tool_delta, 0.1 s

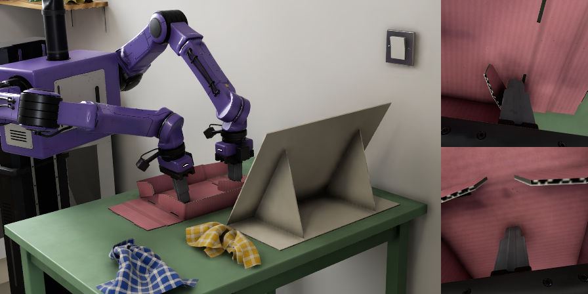R -118 668 1793, 16 98 12, -61 0 79, 0. L 21 650 1831, 1 100 0, 79 0 61, 0. Base. Camera 685, -1 28 96, 100 3 0

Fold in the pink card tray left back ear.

R501498513500500500500 L487480502501500500500 B500500500
